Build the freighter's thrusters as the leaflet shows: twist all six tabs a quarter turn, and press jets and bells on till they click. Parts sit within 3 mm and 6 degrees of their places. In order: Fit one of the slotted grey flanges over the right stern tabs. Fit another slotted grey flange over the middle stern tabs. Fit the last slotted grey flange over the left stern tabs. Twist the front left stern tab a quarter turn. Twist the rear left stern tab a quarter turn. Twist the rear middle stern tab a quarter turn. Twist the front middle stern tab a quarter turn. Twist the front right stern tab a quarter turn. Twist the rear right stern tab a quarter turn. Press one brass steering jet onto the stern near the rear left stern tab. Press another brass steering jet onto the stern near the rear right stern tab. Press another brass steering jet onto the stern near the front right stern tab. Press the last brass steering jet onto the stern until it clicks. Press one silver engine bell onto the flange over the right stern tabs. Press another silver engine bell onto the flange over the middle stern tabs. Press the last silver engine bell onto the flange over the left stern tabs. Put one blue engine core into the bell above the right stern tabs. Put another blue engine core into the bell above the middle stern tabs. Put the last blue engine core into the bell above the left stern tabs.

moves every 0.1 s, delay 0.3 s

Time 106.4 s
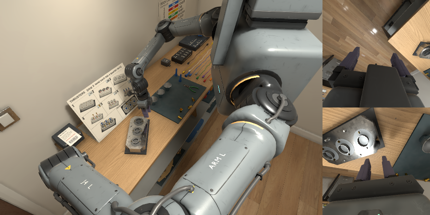C548 R487713429519597487527508596034e511613495 L446672291500600500507500600094e500569254

R560514511496512485500
R552519510497510487500
R541521508498508489500
R524517505499505493500
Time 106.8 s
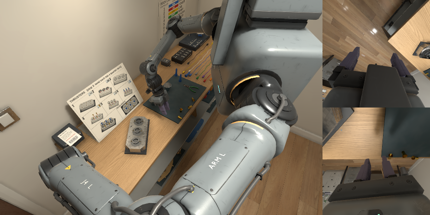C548 R512715434534591477545506589034e523614503 L446672291500600500507500600094e500569254

R511511503
R503506501
hold
hold
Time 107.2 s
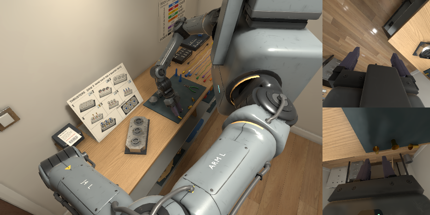C548 R530724438545584469556500583034e531618506 L446672291500600500507500600094e500569254

R500500500
hold
R500504500
R499509500
R500514499
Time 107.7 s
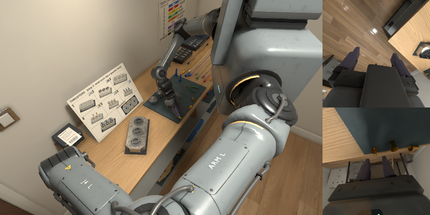C548 R530725438545584469556500583034e531618506 L446672291500600500507500600094e500569254

R500516499500500499491
R500513500
R499509500
hold
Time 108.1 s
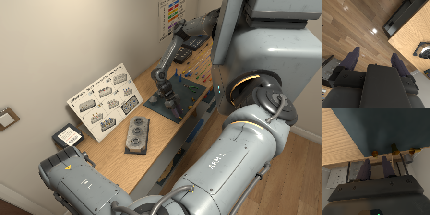C548 R530729438546583469556500583034e530622503 L446672291500600500507500600094e500569254

hold
R500500500500500501475
hold
hold
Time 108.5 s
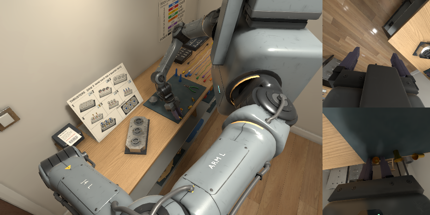C548 R530732438546583469556500583025e530623502 L446672291500600500507500600094e500569254

hold
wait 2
R500494500
R498488499500499501500
R489480495500498506500e498487507
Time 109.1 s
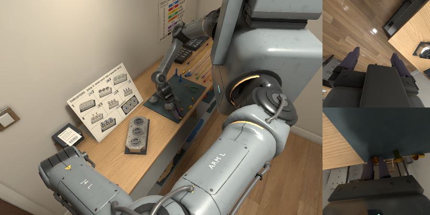C548 R530732438545584469556500583018e530623502 L446672291500600500507500600094e500569254

R479473489500497511500
R467469483500494518500
R459470477500492524500
R454474474501491526500
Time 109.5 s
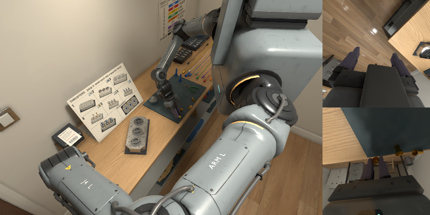C548 R527726436541586470554504584018e530620504 L446672291500600500507500600094e500569254

R452479474502490527500
R451487473503490527500
R452494474505490527500
R452498473506490527500e484511484
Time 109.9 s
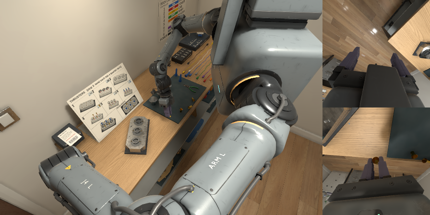C548 R509714426511596474539520590018e528614506 L446673291500600500507500600094e500569254

R452499474506490527500e485511482
R452501474507490527500e485512481
R453502474509491527500e483511478
R453503474510492526500e476508471
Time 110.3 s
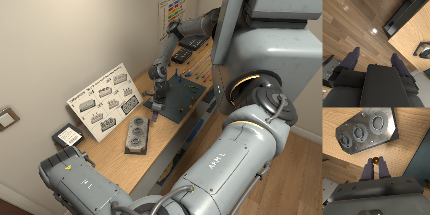C548 R485711413471594480511524596018e520619498 L446672291500600500507500600094e500569254

R454505476510492526500e467502463
R460508480510493522500e465499459
R469510485508495518500
R481510490505497511500
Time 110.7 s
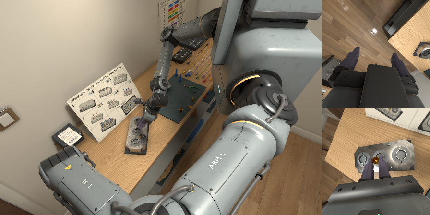C548 R465712401439578486492511599018e509622485 L446672291500600500507500600094e500569254

R491508496503499505500
R497505500501500502500
hold
R500501500
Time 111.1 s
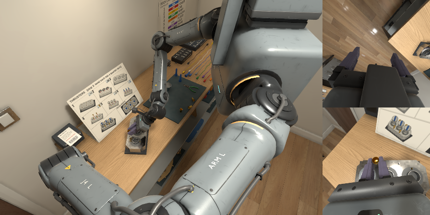C548 R455716396427567490486500599018e500622472 L446672291500600500507500600094e500569254

hold
hold
hold
hold
R501501500
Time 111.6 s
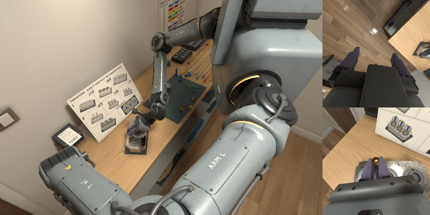C548 R455716396427567489486500599018e500622472 L446672291500600500507500600094e500569254

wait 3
R500503500
R500507500500500499500
R500509500
R500508500
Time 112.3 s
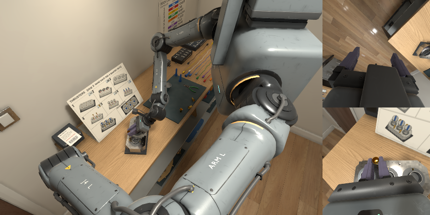C548 R455717396427567489486500599018e500622472 L446672291500600500507500600094e500569254

R500507500
R500505500
R501505501
R502505501
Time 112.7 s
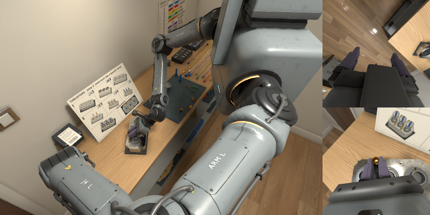C548 R455720396427568489486500599018e501624470 L446672291500600500507500600094e500569254

R503508502
R504510502
hold
hold
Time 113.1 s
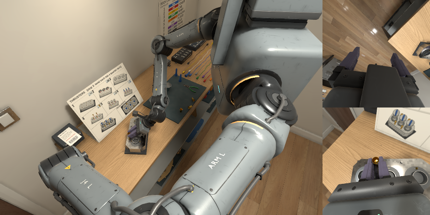C548 R455721396426567489486501599018e501625469 L446672291500600500507500600094e500569254

R503506501
R502502501
R501499500
R500497500
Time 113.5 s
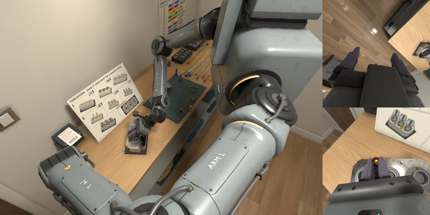C548 R455721396426566489486501599018e501625469 L446672291500600500507500600094e500569254

R499496499
hold
hold
hold
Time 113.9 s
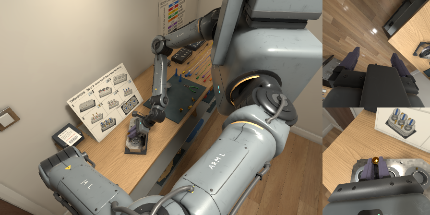C548 R455721396427568489486500599018e501625470 L446672291500600500507500600094e500569254

R500498500
R501500500500500501512
hold
hold
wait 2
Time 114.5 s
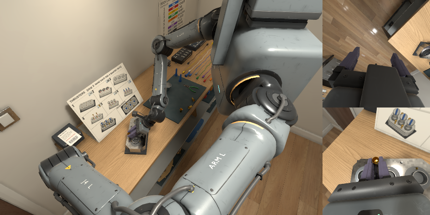C548 R455721396427568490486500599018e501625470 L446672291500600500507500600094e500569254

hold
hold
hold
R500495501
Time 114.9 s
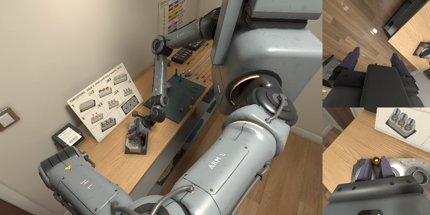C548 R456721396427568490486500599030e501625470 L446672291500600500507500600094e500569254

R503489503501499499504
R511485509506497498500
R522485517512494496500
R535488528517490494500
R544493536522488492500
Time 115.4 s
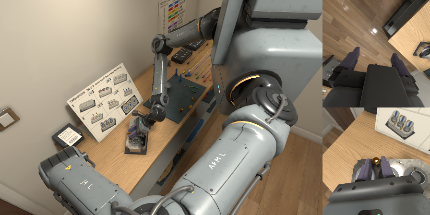C548 R457718397428569490485498599030e501622473 L446672291500600500507500600094e500569254

R549496540524486491500
R550496540524485490500
R550497541523485488500
R551500540523484487500
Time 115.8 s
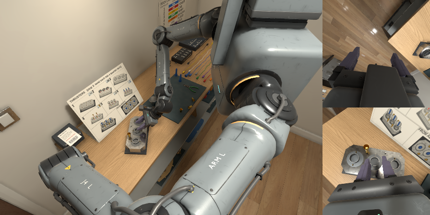C548 R470714408434575498471477593034e503618481 L446672291500600500507500600094e500569254

R552501541522483487500
R551501541521483487500
R551502541521484486500
R552503541520484484500
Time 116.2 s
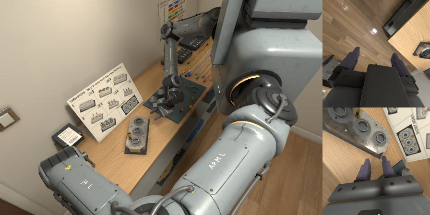C548 R495712428448584514442453567034e518618497 L446672291500600500507500600094e500569254

R553503542519483483500
R551503542519483483500e538494518
R550507540518483483500e528492512
R551511541516483482500e522495508
